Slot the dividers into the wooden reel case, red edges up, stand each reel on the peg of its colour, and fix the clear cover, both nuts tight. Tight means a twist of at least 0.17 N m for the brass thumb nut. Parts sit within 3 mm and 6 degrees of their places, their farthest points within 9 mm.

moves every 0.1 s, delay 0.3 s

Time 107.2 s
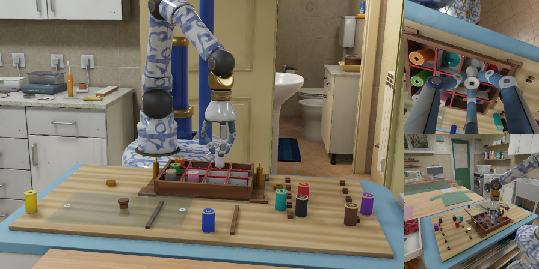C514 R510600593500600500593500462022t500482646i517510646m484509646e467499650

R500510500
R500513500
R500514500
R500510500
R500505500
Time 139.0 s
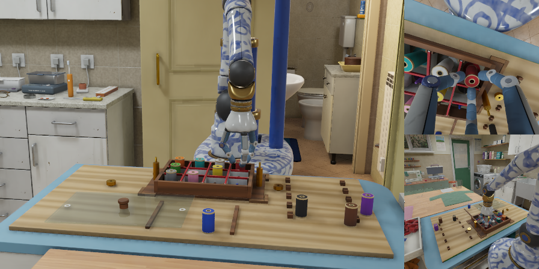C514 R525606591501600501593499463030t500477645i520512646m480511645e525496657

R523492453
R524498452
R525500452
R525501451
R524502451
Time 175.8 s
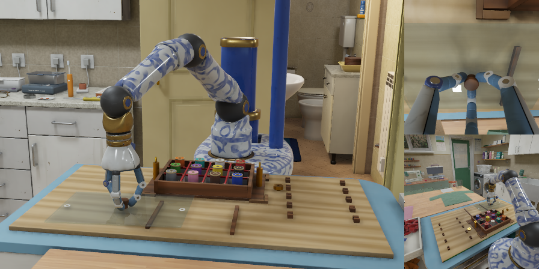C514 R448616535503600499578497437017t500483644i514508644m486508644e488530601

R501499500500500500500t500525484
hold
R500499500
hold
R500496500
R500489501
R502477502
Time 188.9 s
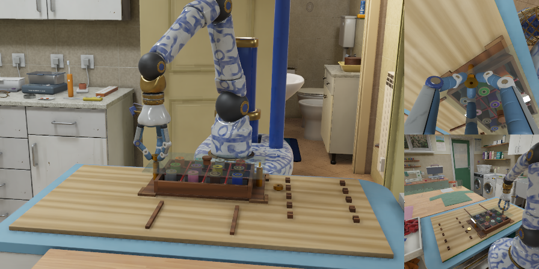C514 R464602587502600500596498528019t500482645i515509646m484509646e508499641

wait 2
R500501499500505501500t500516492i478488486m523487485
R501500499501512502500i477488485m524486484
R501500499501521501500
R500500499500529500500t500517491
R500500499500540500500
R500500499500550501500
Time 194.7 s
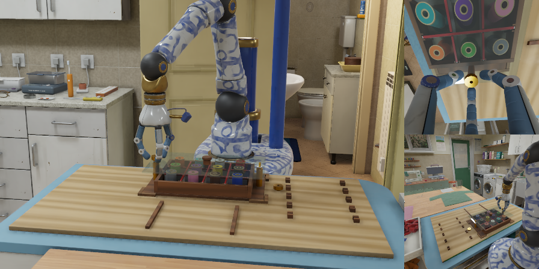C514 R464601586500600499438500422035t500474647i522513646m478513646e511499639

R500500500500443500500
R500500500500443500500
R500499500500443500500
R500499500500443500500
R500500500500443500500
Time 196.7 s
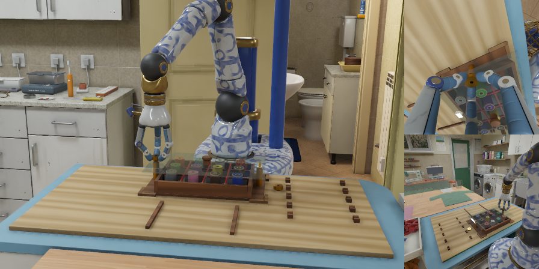C514 R464601586500600500592500539019t500482646i516508645m485509646e509499641

R500499500500555500500m523485484
R500499500500555500500
R500499500500555499500
R500499500500555499500
R500499500500555500500
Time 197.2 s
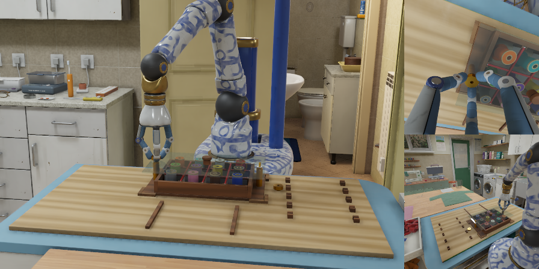C514 R464601586500600500583500445019t500483646i516508645m485509646e510499641

R500499500500555500500
R500499499500555500500
R500499500500555499500
R500499500500555500500
R500499500500555500500i476490486m523485484
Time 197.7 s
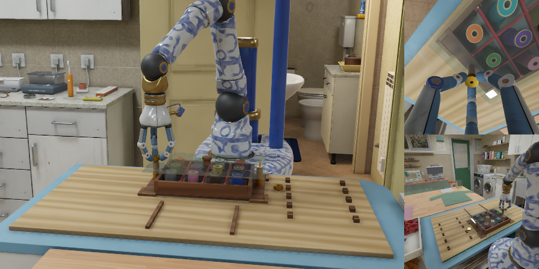C514 R464602586500600499509499400019t500482646i516508645m485509646e511499640

R500498500500555500500
R500499500500555499500
R500499500500555499500
R499498500500555500500
R500498500500555500500
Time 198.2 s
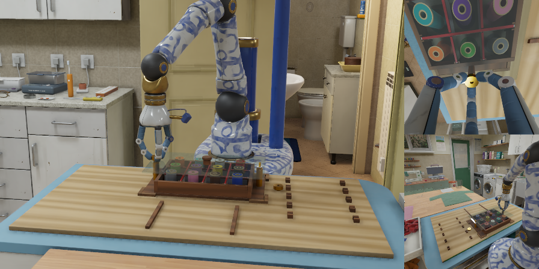C514 R464601586500600499422499438019t500482646i516509645m485509646e512499639

R500499500500555500500
R500499500500555500500
R500498500500555500500
R500498500500555500500
R500498500500555500500
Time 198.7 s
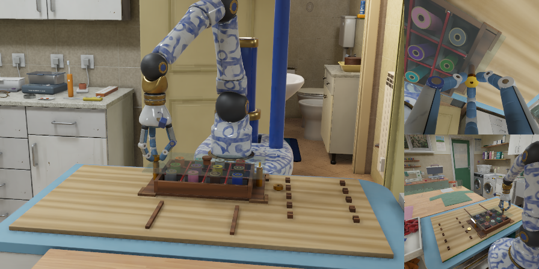C514 R464602586500600499409500541019t500482646i515509645m484508646e513499638

R500498500500555500500
R500498500500555500500
R500498500500551500500t500512494i486493492m515490491
R500498500500542500500t500502499i497499499m503498499
R500498500500529500500t500499500i501500500m499500500
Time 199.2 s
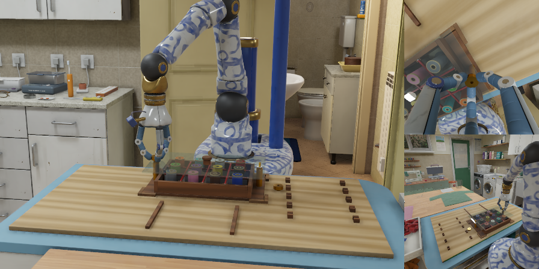C514 R464602586500600500485500599019t500483646i515509645m484508646e514499637

R500499500500515500500t500499500i501501500m499500500
Rt500498500i501501500m499500500
Rt500498499i501501499m498501499
Rt500496499i503502499m497501499
Rt500497500
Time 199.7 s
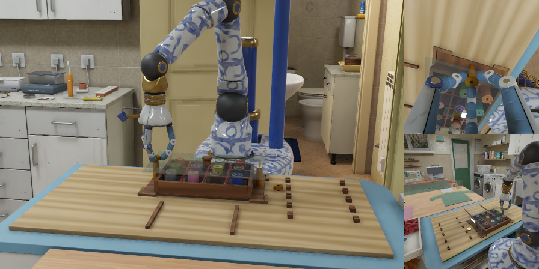C514 R464601586500600499539501592024t500480646i518510646m482510646e515499636

R500500500500496500500i502502500m497501500
R500500501500489500500t500498501i502501501m498502501
R500500501500478500500t500498501i501501501
R500500500500466500500i501501501m499501501
R501500500500455500500i501501501
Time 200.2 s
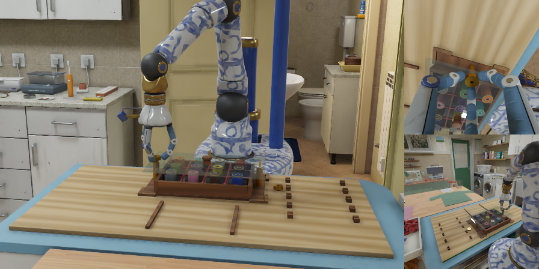C514 R464601586500600500535501594031t500477646i521512645m479511646e515499637

R500499500500448500500t500499500
R500499500500445500500
R500500500500444500500
R500500500500443500500
R500500500500443500500
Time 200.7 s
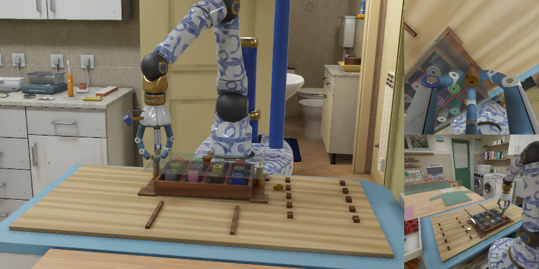C514 R464601586500600500473500596035t500475646i522513647m478513647e514499637

R500500500500443500500
R500500500500444500500
R500500500500444500500
R500500500500443499500
R500500500500443499500
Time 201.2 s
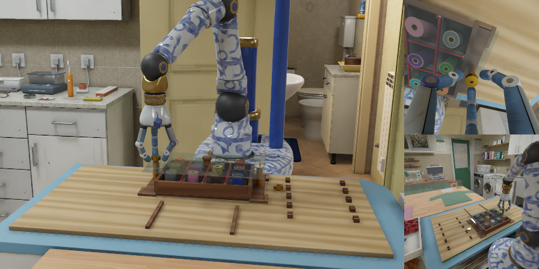C514 R464601586500600500404500527035t500474646i522513647m478512647e512499638

R500499500500443500500
R500499500500444500500
R500500500500444500500
R500500500499443500500
R500500500499443500500
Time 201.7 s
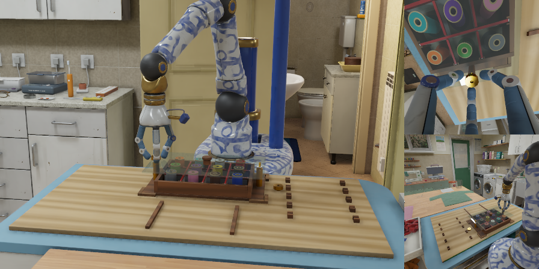C514 R464601586500600500434500425035t500474646i522513647m478512647e511499639

R500500500500443500500
R500500500500443500500
R500500500500444500500
R500499500500444500500
R500500500500443500500
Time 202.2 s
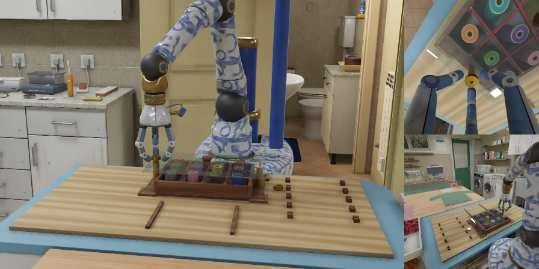C514 R464601586500600500530500405035t500474646i522513647m478512647e510499640

R500500500499443500500
R500500500499443500500
R500499500500444500500
R500500500500449500500t500505500i495497500m505497500
R500500500499459500500t500511500i490494500m510494500
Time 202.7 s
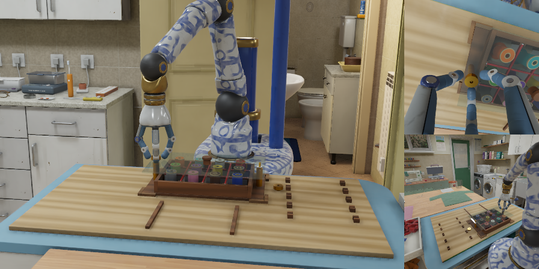C514 R464601586500600500594500466035t500474646i522513647m478512647e509499641

R500500500499473500500t500512500i490494500
R500499500500487500500t500505498i493496497m507496497
Rt500511494i485491491m515492491
Rt500518489i477486483m524487483
Rt500519490i477486484
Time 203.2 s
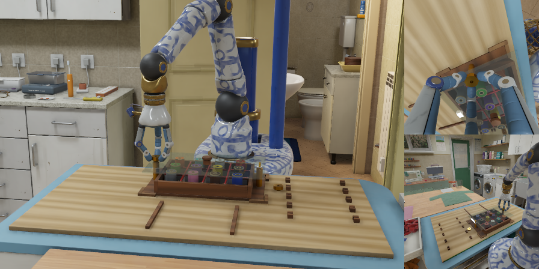C514 R464601586501600500590500544022t500481647i517510648m483509648e508499641

R500499500t500518490m524487484
Rt500518490i477487485
R500498500t500519490i476487484m524486483
hold
hold
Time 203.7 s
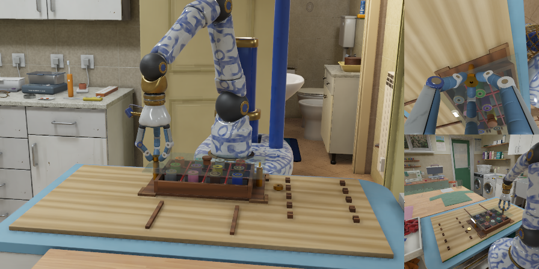C514 R464602586501600500588499547019t500482646i516508646m485509646e508499641

R500498500500512501500
R500498500500526501500
R500498500500540500500
R500498500500549500500
R500498500500554500500
R500498500500555500500i475489484
R500498500500555500500
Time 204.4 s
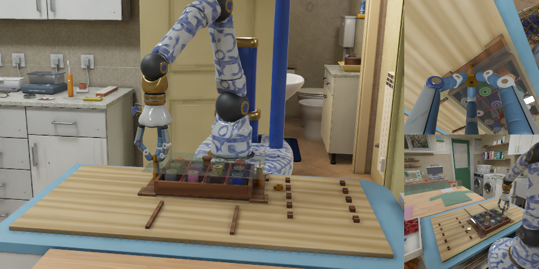C514 R464602586500600500600500507019t500482646i516508646m485509646e509499641

R500498500501555500500
R500498500500555499500
R500498500500555500500m523484483
R500497500500555500500
R500498500500555500500
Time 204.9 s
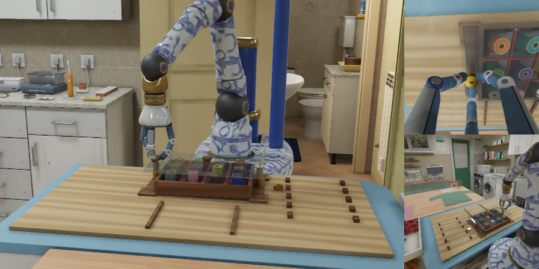C514 R464602586500600500568500427019t500482646i516508646m485509646e510499640

R500498500500555500500
R500497500500555500500
R500498501500555499500
R500498501500555500500
R500497501501555500500
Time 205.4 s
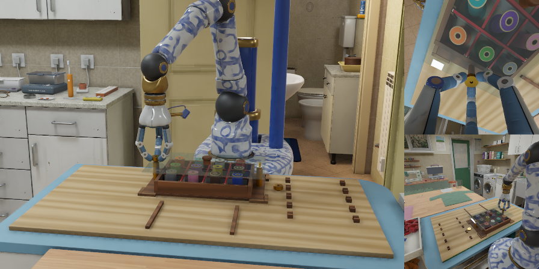C514 R464602586500600500466500406019t500482646i515508646m485508646e511499640

R500497501500555500500
R500498500500555500500
R500497501500555500500
R500497501500555500500
R500497501500555500500
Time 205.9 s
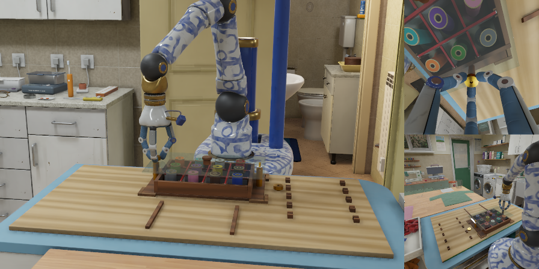C514 R464602586500600500403500477019t500482646i515509646m485508646e512499639

R500497501500555500500
R500497500500555500500
R500497500500555500500
R500497500500555500500
R500497500500555500500
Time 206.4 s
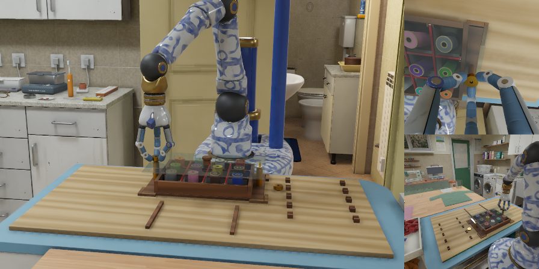C514 R464602586500600500421500561019t500482646i515509646m485508646e513499638

R500497500500554500500t500514493i481491489m519488488
R500497500501546500500t500505498i493497497m507496497
R500498500500534500500t500499500i501500500m499500500
R500498500500519500500t500499500i501500500m499500500
Rt500498500i501501500m499500500
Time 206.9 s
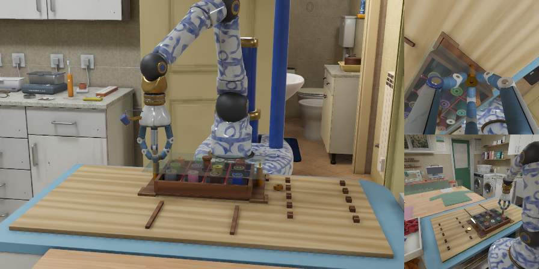C514 R464602586500600500517500599020t500482646i515509646m484508646e514499636

Rt500498499i501501499m499500499
Rt500495500i504503499m495502499
Ri505503499m495503499
Ri504503500m496503500
hold
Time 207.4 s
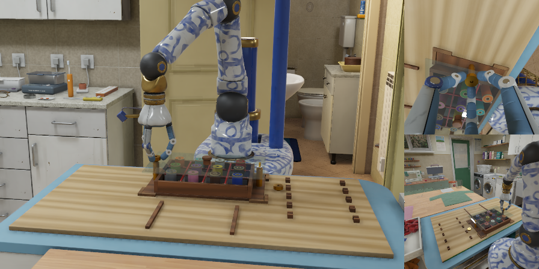C514 R464601586500600500539500592025t500479646i518510646m482510647e514499636

R501501501t500499501
Ri500500501
R500500500t500499500
hold
hold
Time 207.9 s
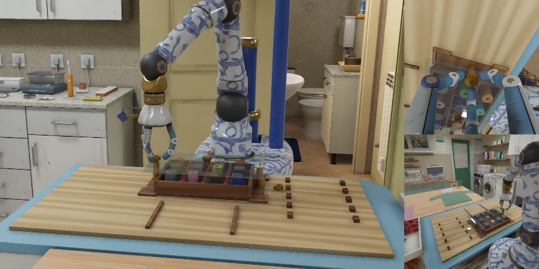C514 R464601586500600500539500592035t500475647i522513646m477513646e514499636

R500500500500493500500
R500500500500484501500
R500500500500471501500
R500500500500460500500
R499500500500452500500
R499500500500447500500
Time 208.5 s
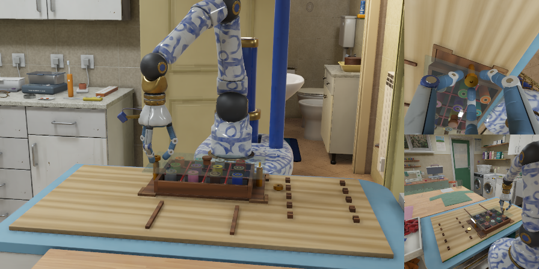C514 R464601586500600500524500597036t500474646i522513647m477513646e514499637

R500500500500444500500
R500500500500443499500
R500500500500443499500
R500499500500443500500
R500499500500444500500
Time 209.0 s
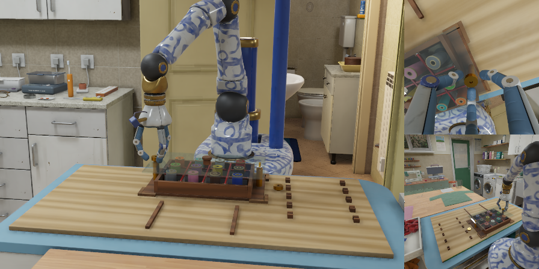C514 R464602586500600500438500578036t500474646i522513647m477513646e513499638

R500500500500444500500
R500500500500443500500
R500500500500443500500
R500500500500443500500
R500500500500444499500
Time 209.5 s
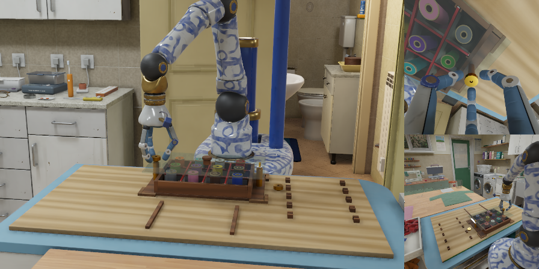C514 R464602586500600500400500498036t500474646i522513647m477513646e512499638

R500500500500444499500
R500500500500443500500
R500500500500443500500
R500499500500444500500
R500500500500444500500
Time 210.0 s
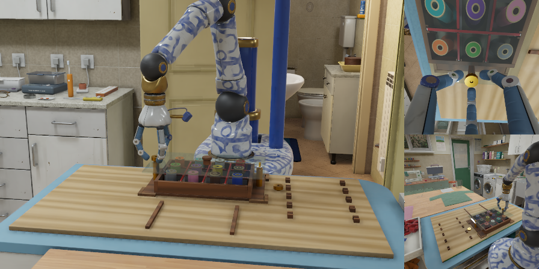C514 R464602586500600500450500413036t500474646i522513647m477513646e511499639

R500500500500443500500
R500500500500443500500
R500499500500443500500
R500499500500444500500
R500500500500444500500
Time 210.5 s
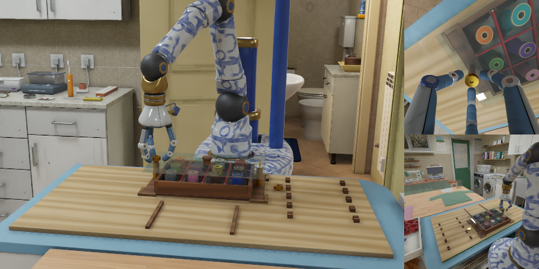C514 R464602586500600500557500418036t500474646i522513647m477513646e510499640

R500500500499443500500
R500500500499445500500t500502500i497498500m502499500
R500500500500454500500t500508500i492495500m507496500
R500500500500465500500t500512500i490494500m510495500
R500500500500480500500i495497499m509495500
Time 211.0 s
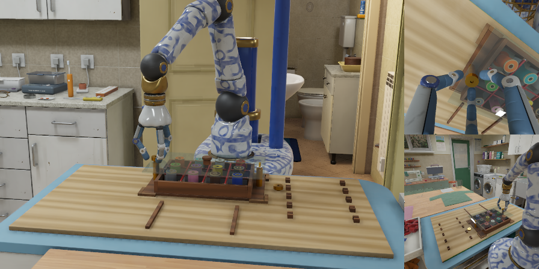C514 R464602586500600500600500496036t500474646i522513647m477513646e509499641

Rt500499500i500500499m504498500
Rt500507496i489493494m509495495
R500500500500500500500t500513493i481488490m515491490
Rt500516492i478487488m518490489
R500499500500502500500i480488488m518490489
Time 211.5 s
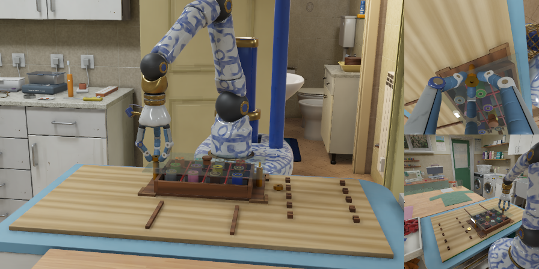C514 R464601586500600500589500546022t500481648i517511648m483509648e508499641

R500499500500512500500
R500499500500525500500
R500499500500539500500
R500499500500549500500t500516492i479489488m519489488
R500499500500554500500t500518491i476488486m522487486
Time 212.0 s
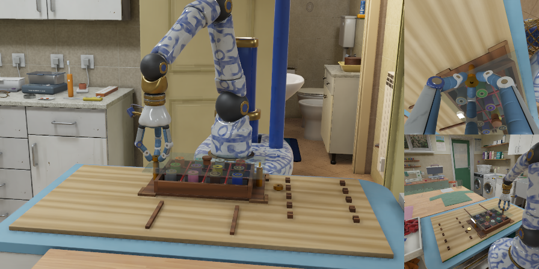C514 R464602586500600500595500530020t500482646i516508647m484509646e508499641

R500499500500555500500t500520490i474486483m524486484
R500499500500555500500t500521489i473486482m525485483
R500499499500555500500t500520489
R500499499500555500500
R500499499500555500500
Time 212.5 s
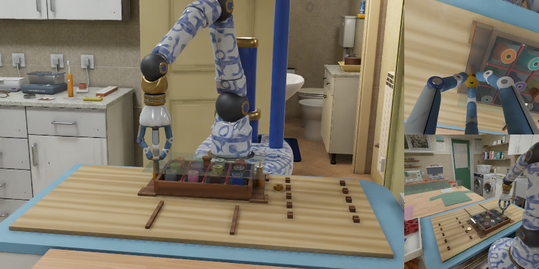C514 R464602586500600500586500449019t500483646i516508647m485509646e509499641

R500499500500555500500
R500499500500554500500
R499499499500554500500
R499499500500555500500
R499499500500555500500i472487482m524484483
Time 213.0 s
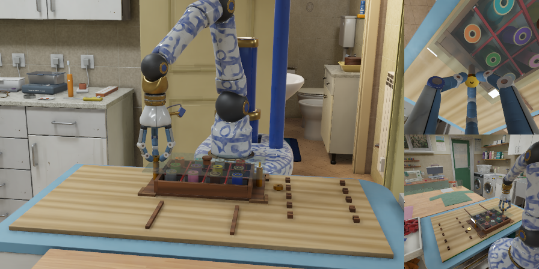C514 R464602586500600500505500400019t500483646i516508647m485509646e510499640

R499499500500555500500
R499499500500555500500
R499499500500555500500
R499499500500555500500
R499499500500555500500
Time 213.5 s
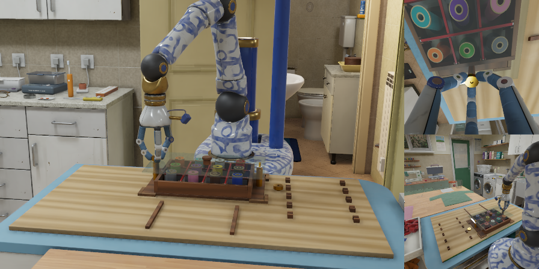C514 R464602586500600500419500441019t500483646i515508647m484509646e511499639

R499499501500555500500
R499499501500555500500
R500498501500555500500i473488483
R500498501500555500500
R500499501500555500500
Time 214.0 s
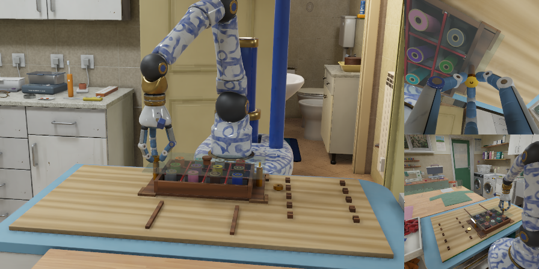C514 R464602586500600500411500545019t500483646i515508646m484508646e512499638

R500499501501555500500
R500498501501555500500
R500498501500553500500t500516492i479490488m520489488
R500499501500545500500t500505498i493496497m507496497
R500498500500534500500t500499500i501500500m499500500
